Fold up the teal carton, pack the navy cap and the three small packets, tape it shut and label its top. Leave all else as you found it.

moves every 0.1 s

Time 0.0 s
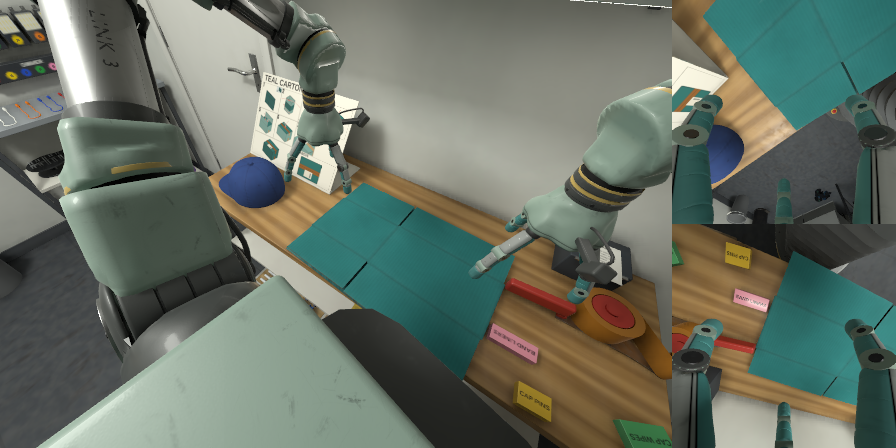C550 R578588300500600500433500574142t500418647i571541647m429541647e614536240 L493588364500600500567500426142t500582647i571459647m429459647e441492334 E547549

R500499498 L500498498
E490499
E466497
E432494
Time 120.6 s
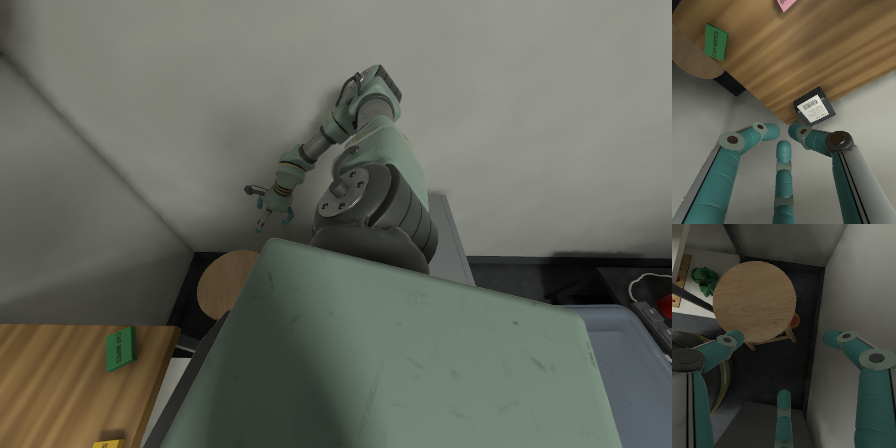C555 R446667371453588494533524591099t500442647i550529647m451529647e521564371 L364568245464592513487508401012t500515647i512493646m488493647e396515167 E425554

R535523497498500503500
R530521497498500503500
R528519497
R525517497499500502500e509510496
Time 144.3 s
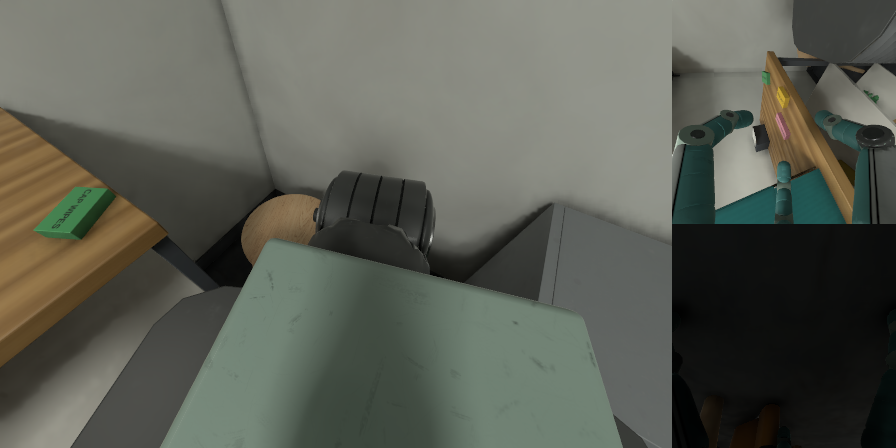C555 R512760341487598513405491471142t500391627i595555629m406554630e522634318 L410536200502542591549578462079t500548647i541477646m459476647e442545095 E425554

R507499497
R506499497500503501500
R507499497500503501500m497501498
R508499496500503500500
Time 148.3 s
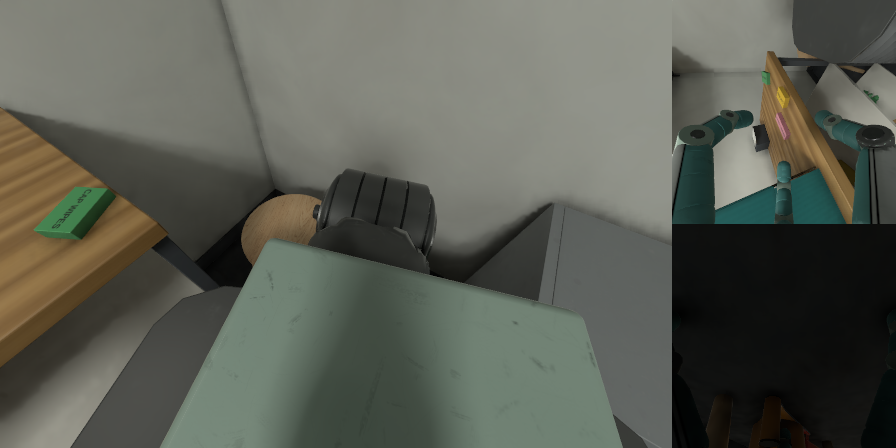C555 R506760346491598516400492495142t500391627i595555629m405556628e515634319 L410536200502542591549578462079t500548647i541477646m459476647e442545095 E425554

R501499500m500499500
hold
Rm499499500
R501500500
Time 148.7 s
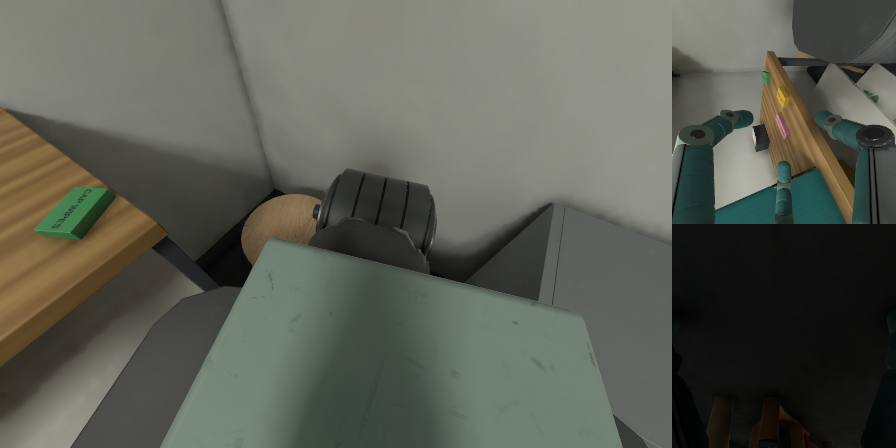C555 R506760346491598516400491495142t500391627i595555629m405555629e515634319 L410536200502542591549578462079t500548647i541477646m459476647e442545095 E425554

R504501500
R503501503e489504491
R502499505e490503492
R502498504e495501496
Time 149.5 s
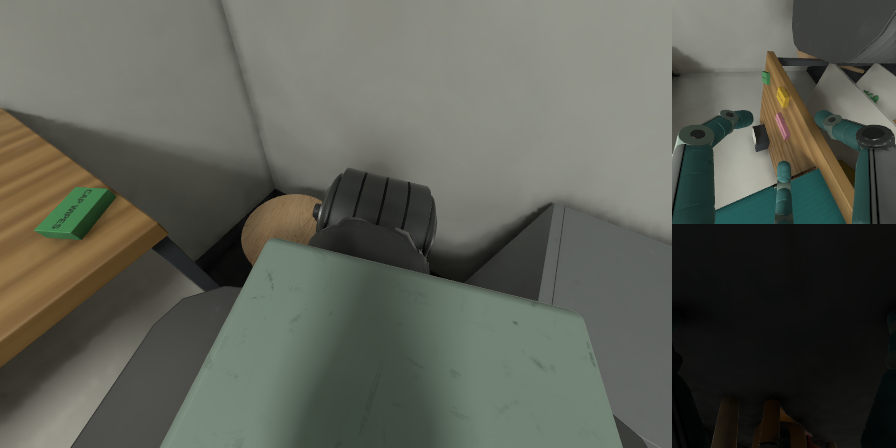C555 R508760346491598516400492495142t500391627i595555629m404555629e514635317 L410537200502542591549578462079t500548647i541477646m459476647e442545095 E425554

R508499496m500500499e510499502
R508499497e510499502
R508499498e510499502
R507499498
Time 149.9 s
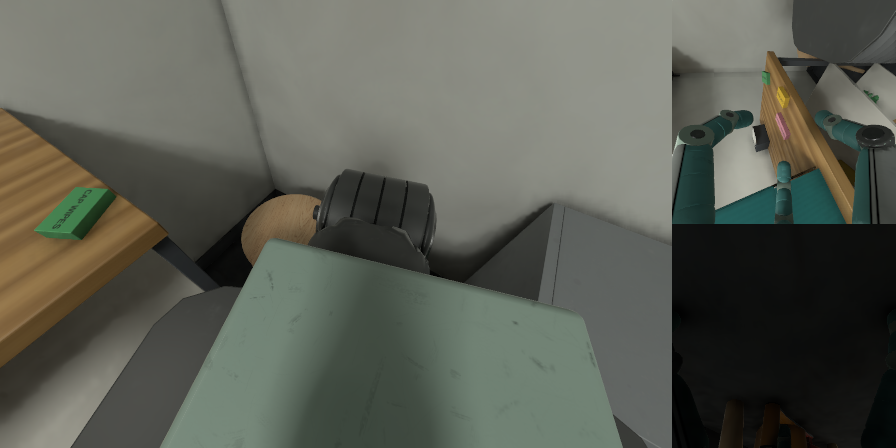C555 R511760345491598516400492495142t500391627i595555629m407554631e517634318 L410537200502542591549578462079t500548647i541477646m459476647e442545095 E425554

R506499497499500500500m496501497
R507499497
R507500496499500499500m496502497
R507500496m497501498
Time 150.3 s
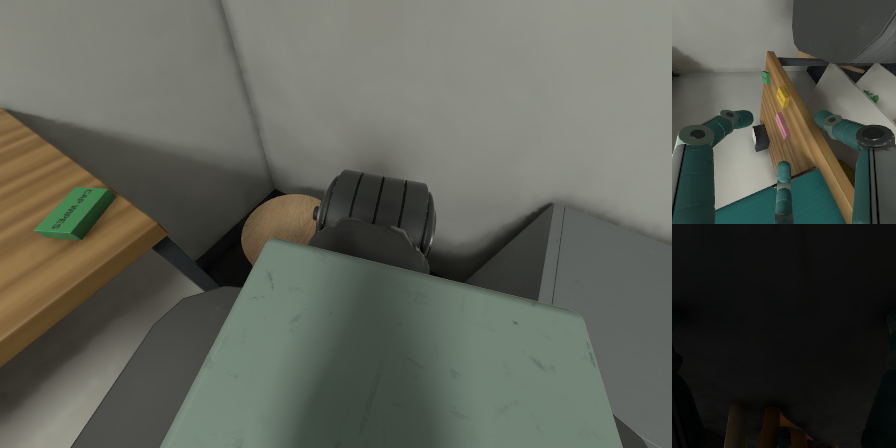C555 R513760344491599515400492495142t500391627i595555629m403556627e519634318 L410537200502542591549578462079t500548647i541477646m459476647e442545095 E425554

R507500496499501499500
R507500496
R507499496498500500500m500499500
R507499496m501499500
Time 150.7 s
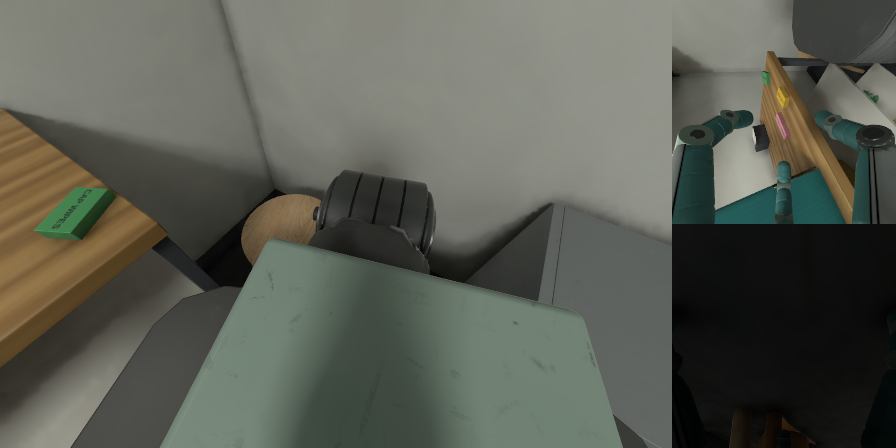C555 R515760343492599514400493496142t500391627i595555629m403556628e520634318 L410537200502542591549578462079t500548647i541477646m459476647e442545095 E425554

R507499496499500500500
R507500495499500499500m501500501
R507500495m499501499
R506500495
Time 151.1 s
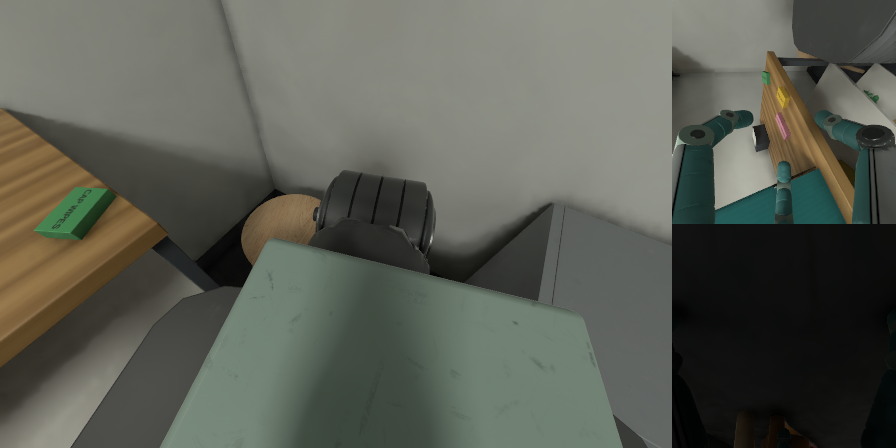C555 R517760341493599513400493495142t500391627i595555629m404555628e521634318 L410537200502542591549578462079t500548647i541477646m459476647e442545095 E425554

R506499495499500500500
R506499496
R507499496499500500500
R507500496499500499500
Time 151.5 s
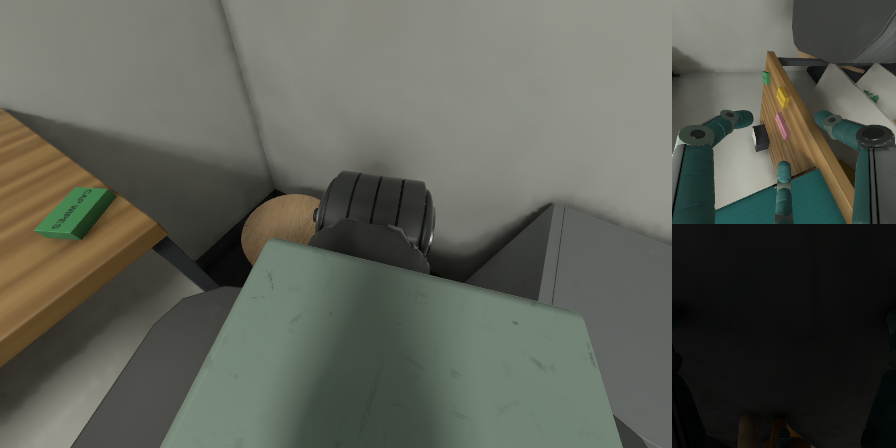C555 R519760340493599512400493496142t500391627i595555629m404555628e523633318 L410537200502542591549578462079t500548647i541477646m459476647e442545095 E425554

R507500495
hold
R503499497499500500500
hold
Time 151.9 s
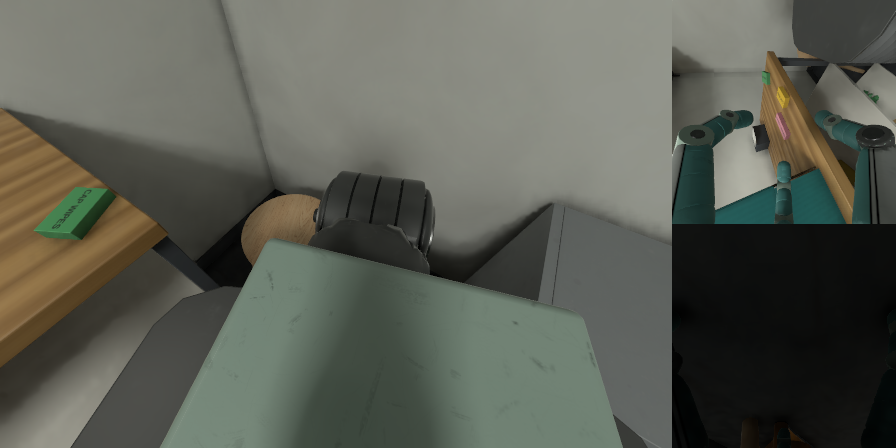C555 R521760339494599511400494496142t500391627i595555629m404555628e524633318 L410537200502542591549578462079t500548647i541477646m459476647e442545095 E425554

R501499500
hold
hold
hold
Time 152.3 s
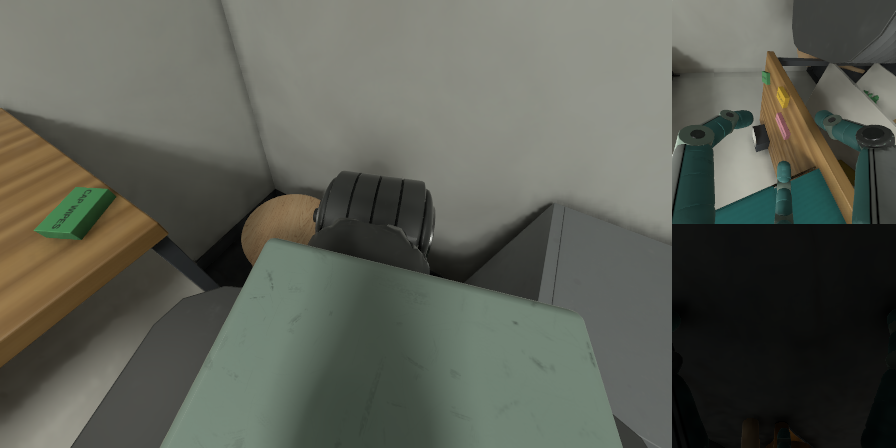C555 R521760339494599510400494496142t500391627i595555629m404555628e524633318 L410537200502542591549578462079t500548647i541477646m459476647e442545095 E425554

hold
R503497497500499499500
R504493501502497499500
R505489505503495499500
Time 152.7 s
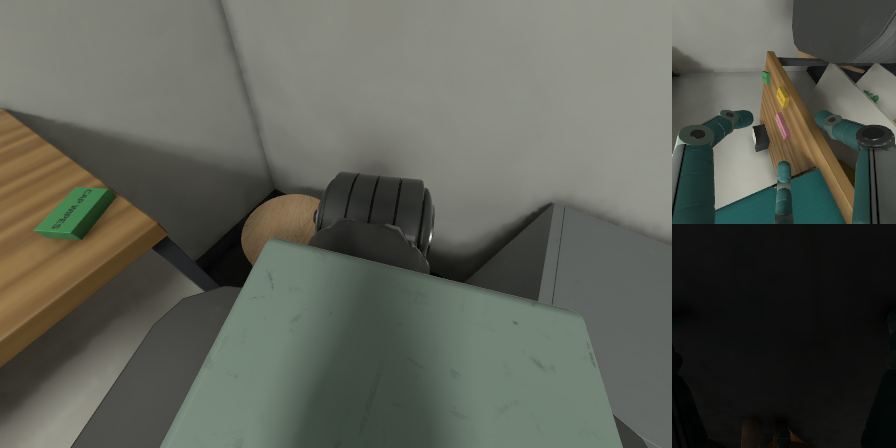C555 R522760338495599511400495494142t500391627i595555629m404555628e527633319 L410537200502542591549578462079t500548647i541477646m459476647e442545095 E425554

R504486511505494499500
R505482513506492499500
R505480516507490498500
R496481526506492499500
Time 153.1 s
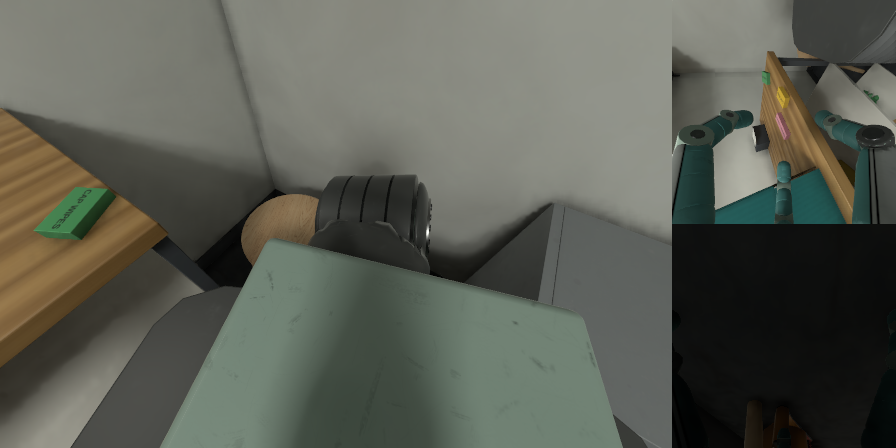C555 R523754342495599516401498485142t500391627i595555629m404555628e537629321 L410537200502542591549578462079t500548647i541477646m459476647e442545095 E425554

R485486533
R484492528502498500500
R489496517
hold
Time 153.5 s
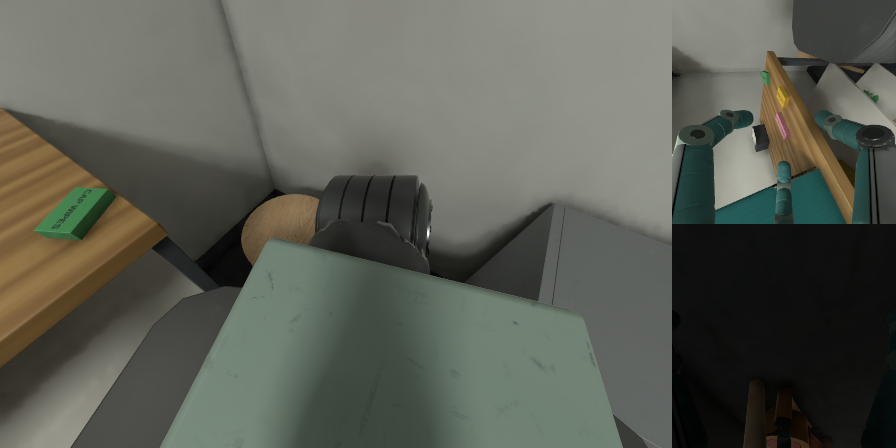C555 R519752350495598519402498482142t500391627i595555629m404555628e536627325 L410537200502542591549578462079t500548647i541477646m459476647e442545095 E425554

hold
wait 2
R499500500
R499501500
R499503500
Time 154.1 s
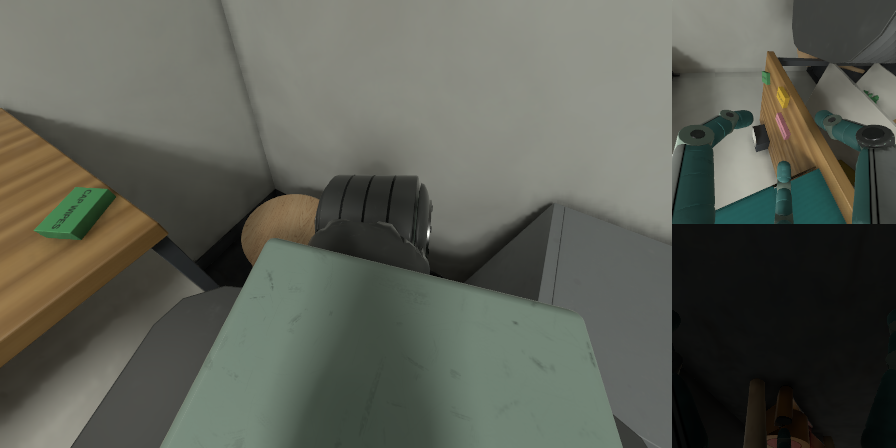C555 R519752350495598519402499482142t500391627i595555629m404555628e536627326 L410537200502542591549578462079t500548647i541477646m459476647e442545095 E425554

R499504500
R499504501
R500504500
R500503500
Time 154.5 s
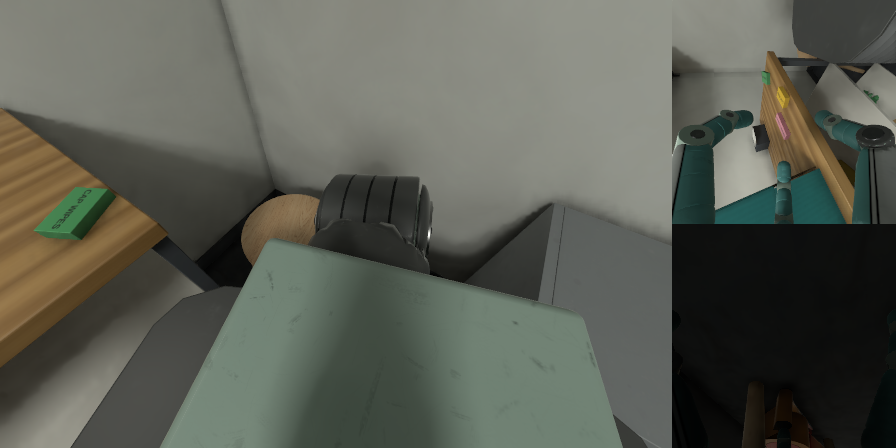C555 R519753350495598519402498482142t500391627i595555629m404555628e533628325 L410537200502542591549578462079t500548647i541477646m459476647e442545095 E425554

R500503500
R500503500
R500503500
R500503500
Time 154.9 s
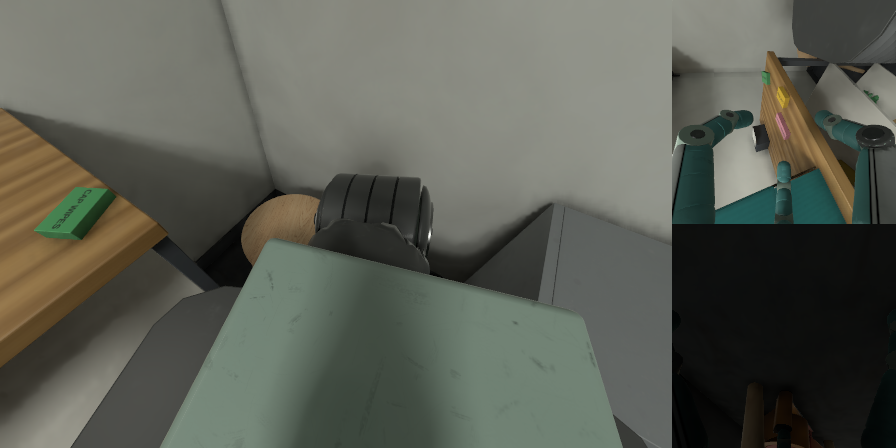C555 R519755351495598519402498482142t500391627i595555629m404556628e531629324 L410537200502542591549578462079t500548647i541477646m459476647e442545095 E425554

R500503499
R501503499
R501503499m502499502
R501503498
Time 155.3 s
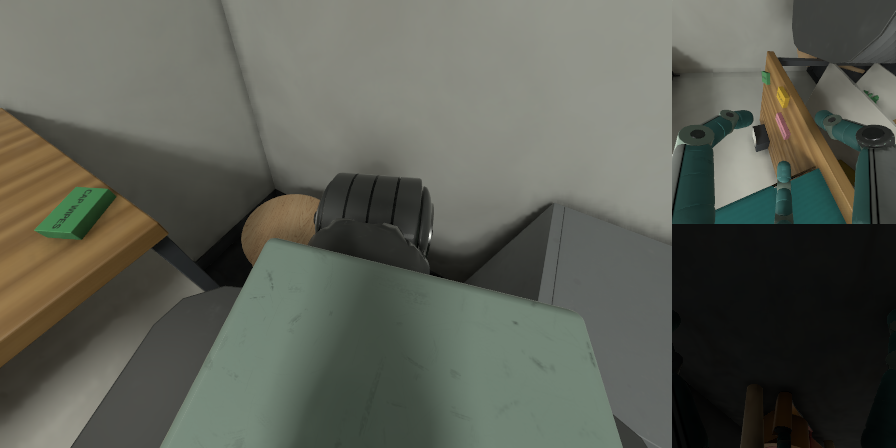C555 R519756351494598519402498482142t500391627i595555629m402556627e529630323 L410537200502542591549578462079t500548647i541477646m459476647e442545095 E425554

R501503498m503498503
R500499500500500500500m504497504
R501498499499500499500
R502498498499500499500m505497505
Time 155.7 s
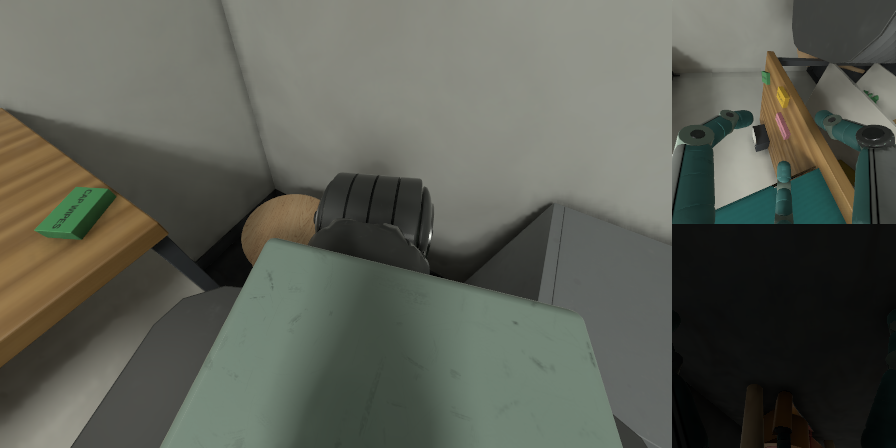C555 R519756351494598520402498482142t500391627i595555629m403556627e528631322 L410537200502542591549578462079t500548647i541477646m459476647e442545095 E425554

hold
Rm505497504
hold
Rm506497505
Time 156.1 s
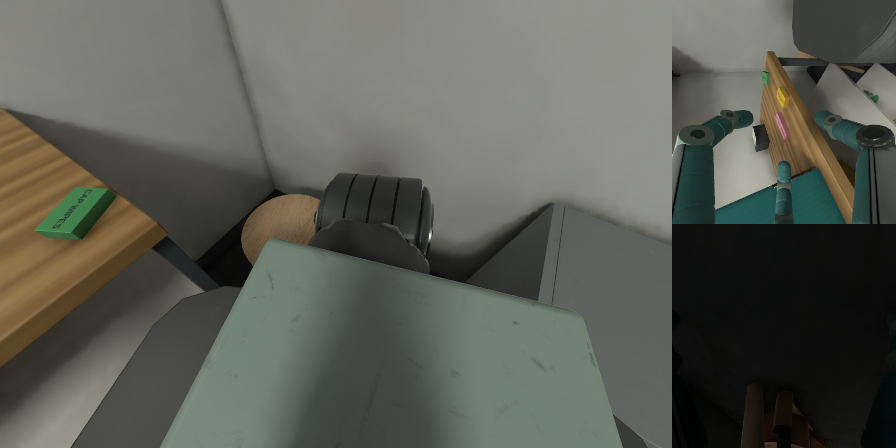C555 R519756351494598520402498482142t500391627i595555629m404555628e529630323 L410537200502542591549578462079t500548647i541477646m459476647e442545095 E425554

Rm505498504
R502501495
R503501494
R504501493
R505501492498500498500
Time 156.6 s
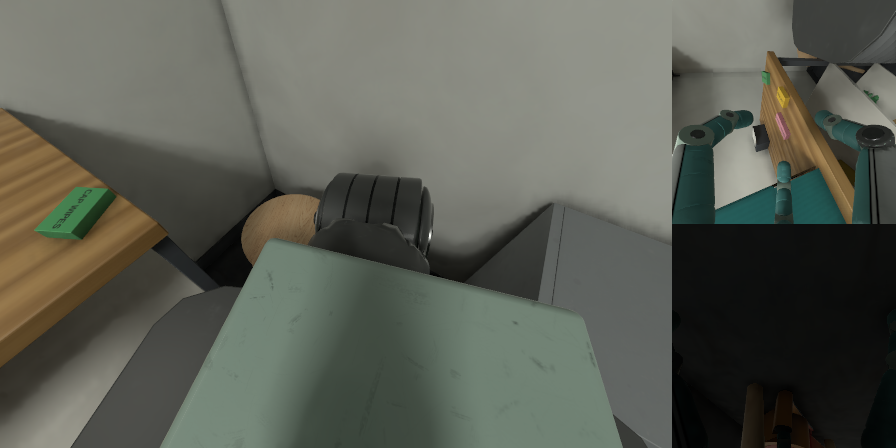C555 R519756351494598520402497482142t500391627i595555629m404555628e529631322 L410537200502542591549578462079t500548647i541477646m459476647e442545095 E425554

R507501491
R507500491
R508500490
R508500490
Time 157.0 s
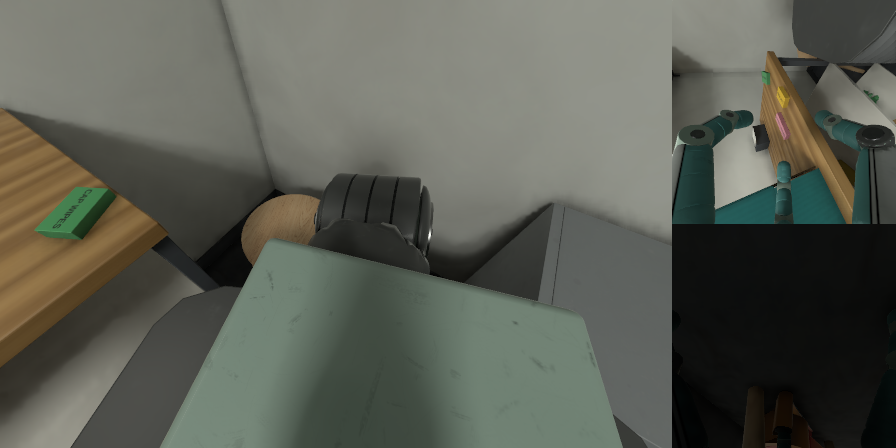C555 R520756350494598520402498482142t500391627i595555629m403556627e530631322 L410537200502542591549578462079t500548647i541477646m459476647e442545095 E425554

Rm507496506
Rm507496506
hold
Rm508495507
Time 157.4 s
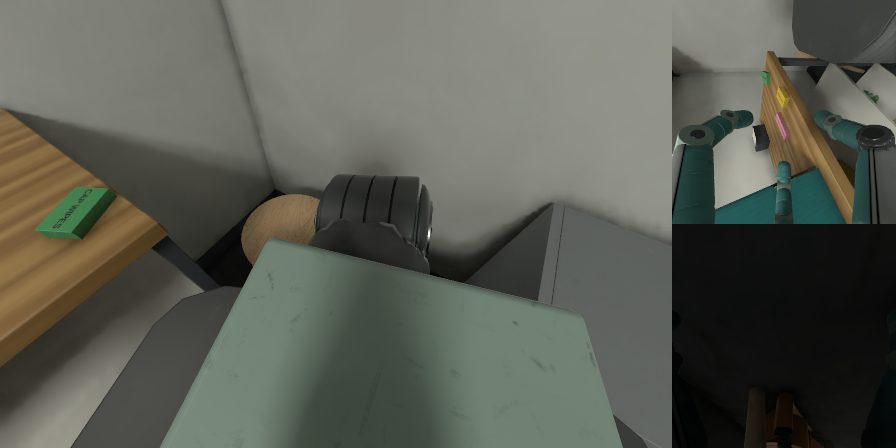C555 R521756349494598521402498482142t500391627i595555629m403557627e532631321 L410537200502542591549578462079t500548647i541477646m459476647e442545095 E425554

Rm508494507
hold
Rm508494507
R504501493m509494507
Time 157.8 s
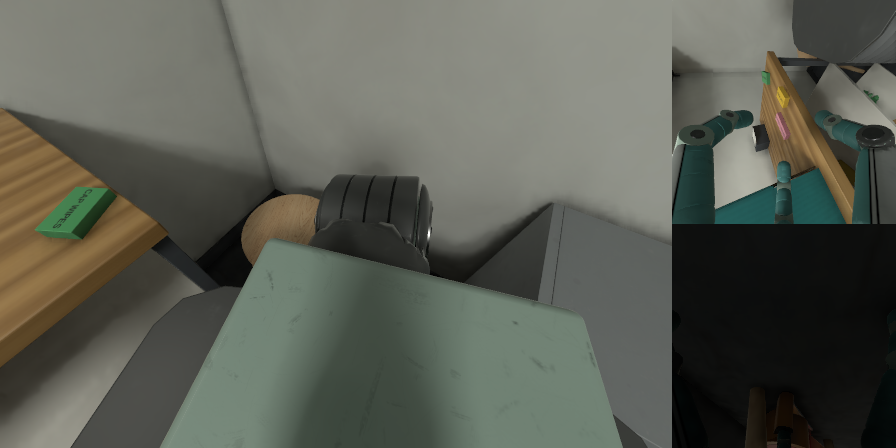C555 R521756349493597521402497482142t500391627i595555629m403556627e533631320 L410537200502542591549578462079t500548647i541477646m459476647e442545095 E425554

R505501491
R505501489
R502501488
R503499492m503502501
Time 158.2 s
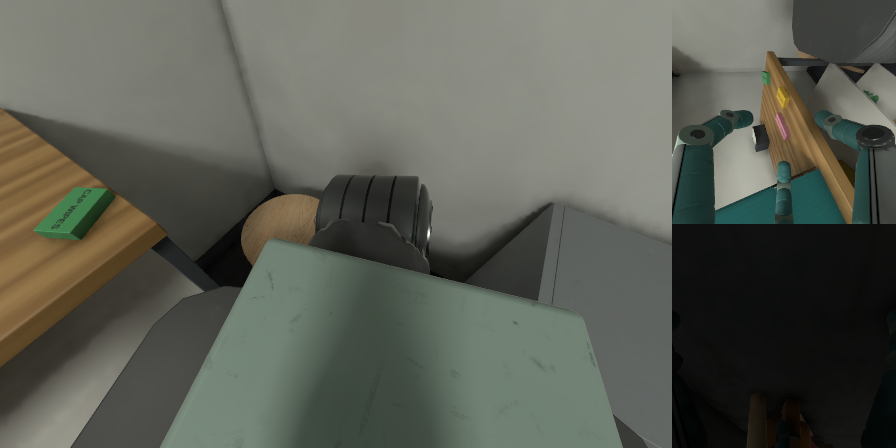C555 R523756346495598520402498483142t500391627i595555629m411550634e533631319 L410537200502542591549578462079t500548647i541477646m459476647e442545095 E425554

R505498493m499503499
R507499494m494504496
R506499495m493504496
R504499496m495502496
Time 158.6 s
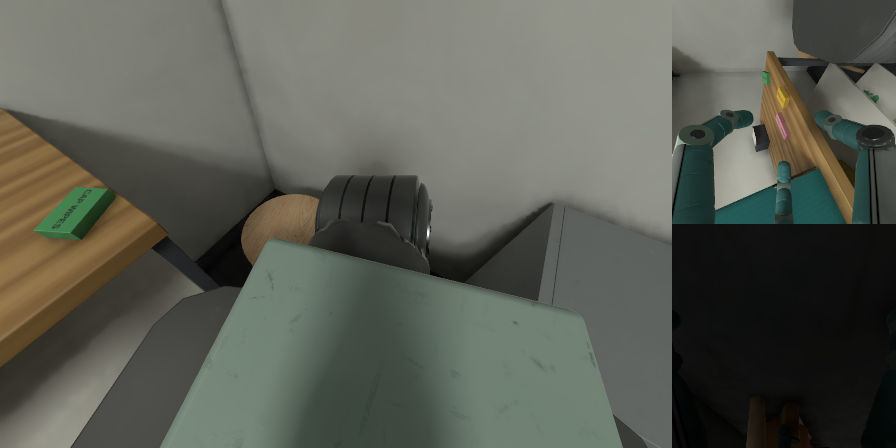C555 R524756344495598519402499482142t500391627i595555629m406555630e535630319 L410536200502542591549578462079t500548647i541477646m459476647e442545095 E425554

hold
hold
hold
hold
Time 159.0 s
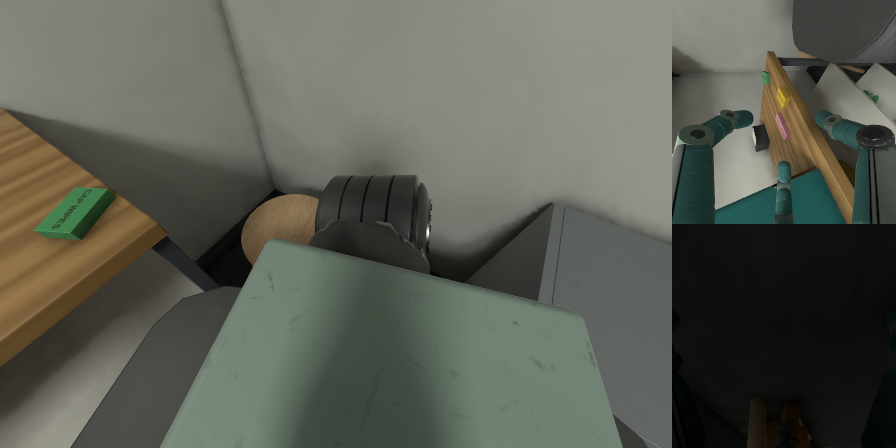C555 R525756344496598519402499482142t500391627i595555629m408553633e536630319 L410537200502542591549578462079t500548647i541477646m459476647e442545095 E425554

R499492498499500501500
R496485498498500501500
R488485506
R480490514
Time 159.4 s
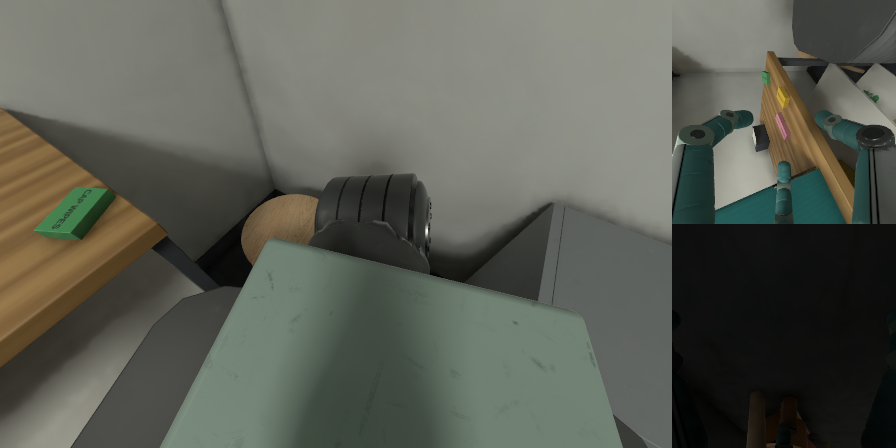C555 R524753344495598517402498482142t500391627i595555629m408553633e540627321 L410536200502542591549578462079t500548647i541477646m459476647e442545095 E425554

R472496520
R471498523
R478499518
hold
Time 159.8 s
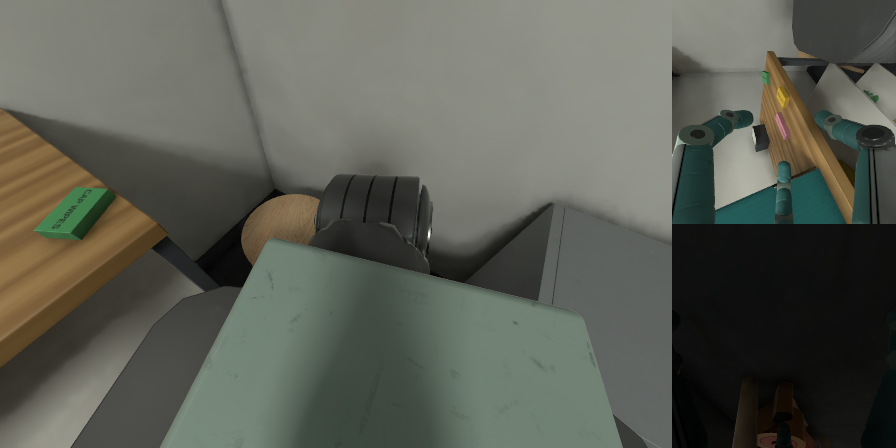C555 R515752350495598517402498482142t500391627i595555629m408553633e533627327 L410537200502542591549578462079t500548647i541477646m459476647e442545095 E425554

hold
hold
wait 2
R499499500
R498499501499500498500
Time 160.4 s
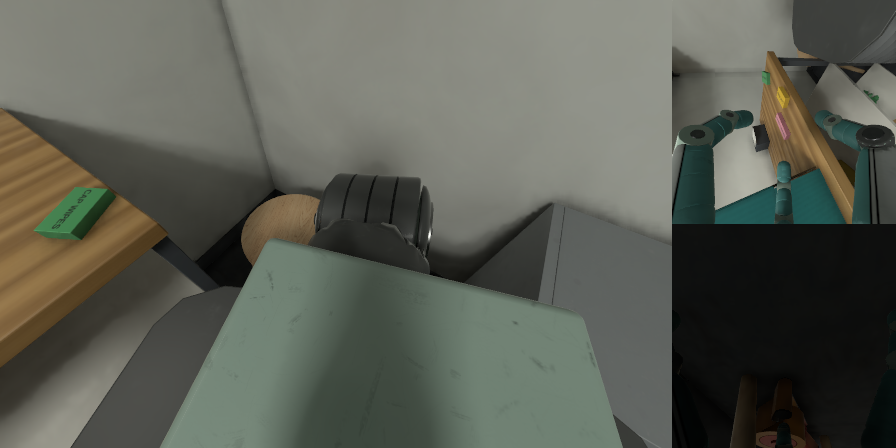C555 R514752351495598517402498482142t500391627i595555629m408553633e532627327 L410537200502542591549578462079t500548647i541477646m459476647e442545095 E425554

R497498503498500497500
R498500503498500497500
R499501502
R499503500499500499500
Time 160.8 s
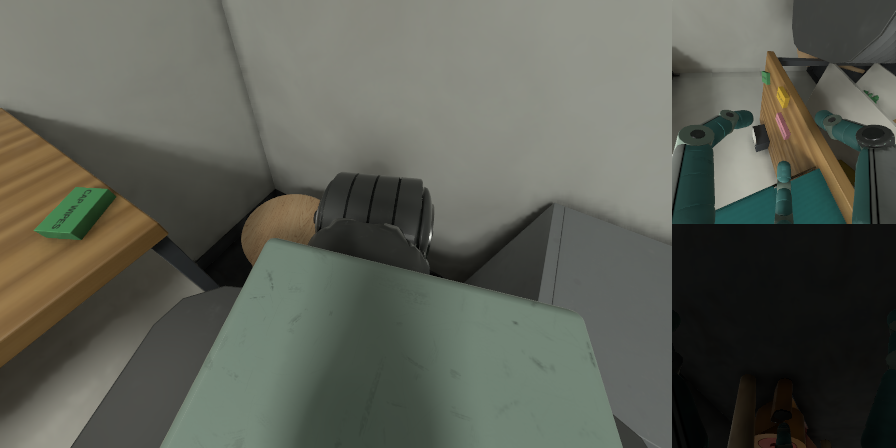C555 R514752352498599515402500482142t500391627i595555629m408553633e529627329 L410537200502542591549578462079t500548647i541477646m459476647e442545095 E425554

R500504500499500499500
R500505500498500499500
R500505500m496502495
R501505499498500499500m496502494
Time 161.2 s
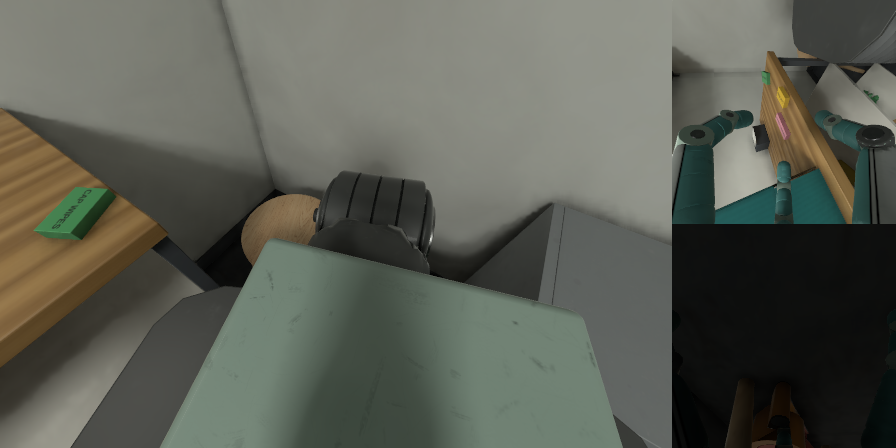C555 R514754352498599514402501482142t500391627i595555629m407553632e524628329 L410537200502542591549578462079t500548647i541477646m459476647e442545095 E425554

R501504499m496502493
R500504499499500499500m496502493
R500503500m497502492
R499502501m496502491
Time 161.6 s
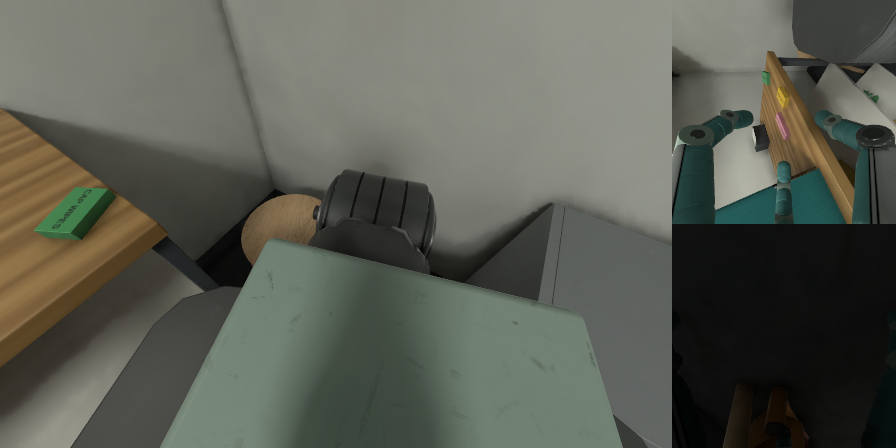C555 R514755351499599512402501482142t500391627i595555629m405555630e520629328 L410537200502542591549578462079t500548647i541477646m459476647e442545095 E425554

Rm494503489
Rm493503487
Rm497501495
Rm502499501
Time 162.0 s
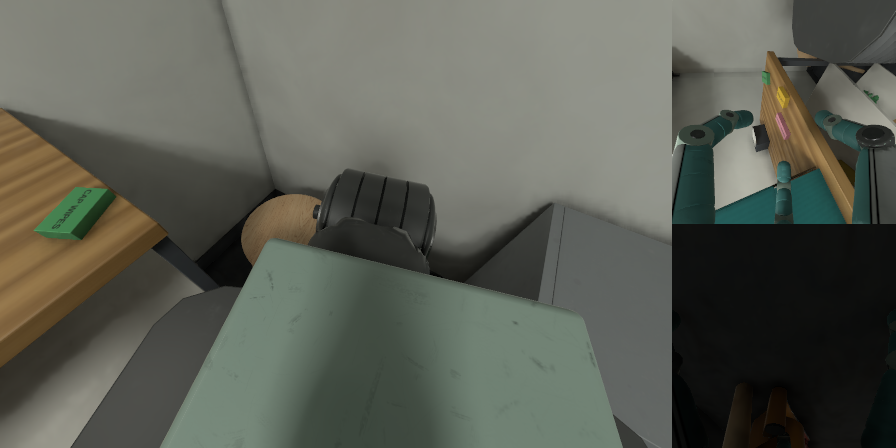C555 R514756352500599512402502482142t500391627i595555629m401557625e519630327 L410537200502542591549578462079t500548647i541477646m459476647e442545095 E425554

Rm503499503
R501499499
R503497496500501500500
R503495496500502501500m499500497e514494508 Le500500500
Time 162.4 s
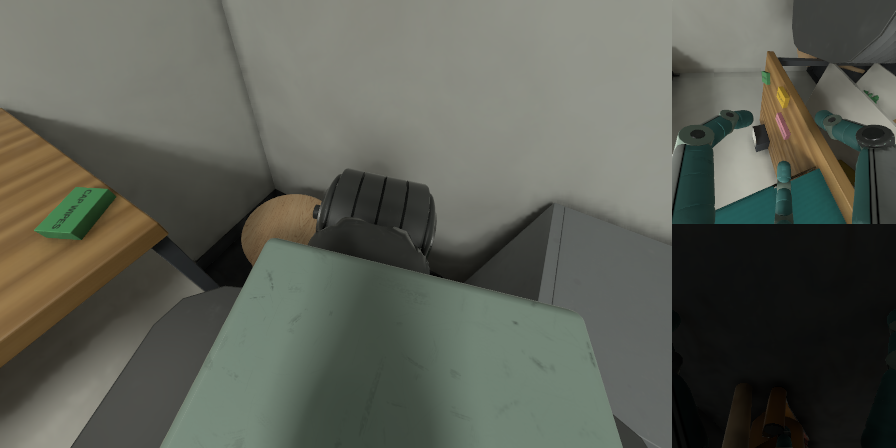C555 R514756351500599512402502482142t500391627i595555629m406555630e519630327 L410537200502542591549578462079t500548647i541477646m459476647e442545095 E425555

R500492497502503502500m499500497e521491511
R499491498502503503500m499500496
R497488501503504504500m499500495
R498487502502505504500m496501492
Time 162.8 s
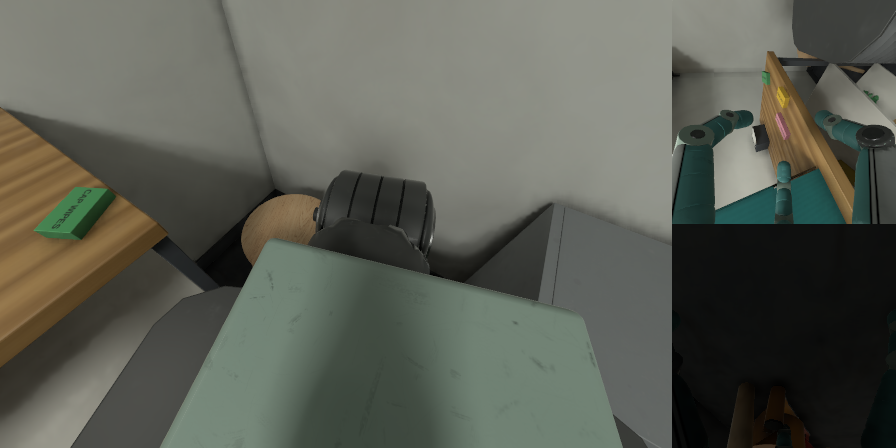C555 R514754350498599514401500485142t500391627i595555629m407554632e525627330 L410536200502542591549578462079t500548647i541477646m459476647e442545095 E425554

R502487501500509502500m497502495
R505489500498510500500m498502497
R505492500497508500500
hold
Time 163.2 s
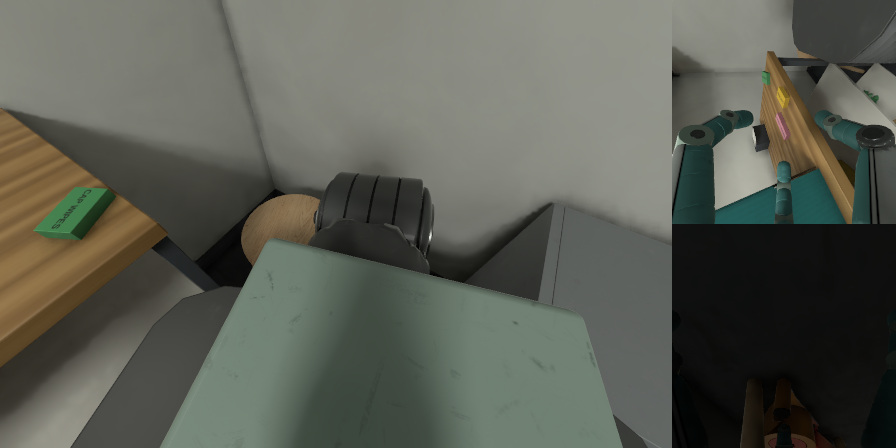C555 R515751350498599513400499494142t500391627i595555629m408554633e530624332 L410536200502542591549578462079t500548647i541477646m459476647e442545095 E425554

hold
hold
hold
hold
R502500500
